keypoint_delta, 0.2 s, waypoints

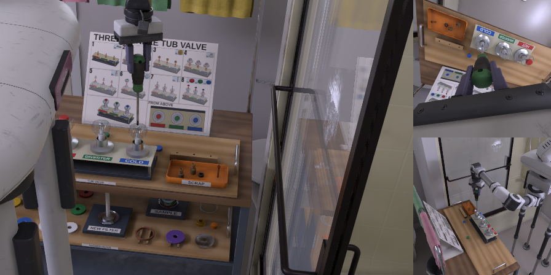R -138 532 1205, -1 100 0, -89 -1 -45, 31. Base. Camera 1700, 3 52 85, 100 -7 0

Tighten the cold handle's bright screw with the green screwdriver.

R500500501478500511523500488 B500500500
